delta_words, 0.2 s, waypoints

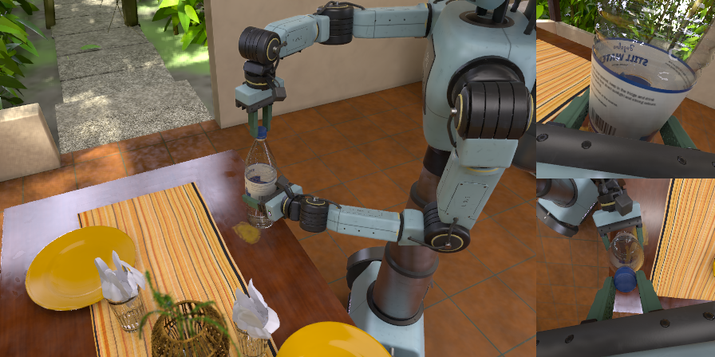R -17 535 830, 0 100 0, -73 0 -68, 30. L -23 746 835, -66 26 70, 72 -2 69, 83. Camera 853, 0 64 77, 100 0 0

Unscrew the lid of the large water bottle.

R up 1 ccw 25 close 6 L right 1 tipaway 0 close 2
